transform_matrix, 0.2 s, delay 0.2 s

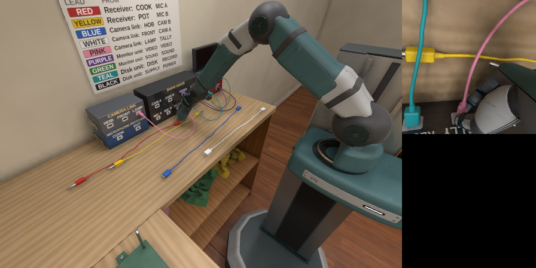R 38 -692 38, -39 -87 -29, 54 3 -84, 0, tips 16 37 124, 16 57 125, 7 45 63. Base. Camera 600 -39 540, -59 -52 -62, -66 75 0
matrix: -0.743 0.542 -0.393 0.038 0.488 0.035 -0.872 -0.692 -0.459 -0.840 -0.290 0.038; gripper: 0.000; thumb: 0.016 0.037 0.124; index: 0.016 0.057 0.125; middle: 0.007 0.045 0.063
base: 0.000 0.000 0.000

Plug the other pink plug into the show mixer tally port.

matrix: -0.743 0.542 -0.394 0.038 0.488 0.035 -0.872 -0.692 -0.459 -0.840 -0.290 0.037; thumb: 0.016 0.038 0.123; index: 0.016 0.056 0.125; middle: 0.007 0.045 0.062
